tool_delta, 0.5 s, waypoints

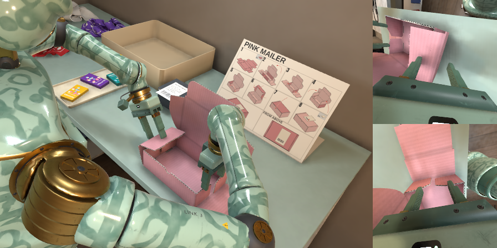R 142 654 582, 0 100 0, -68 0 -74, 62. L -32 658 758, 41 81 -41, -59 58 56, 64. Base. Camera 733, 6 62 78, 99 -10 0

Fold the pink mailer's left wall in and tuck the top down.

R500502510499500500501 L496465524477491505491 B500500500
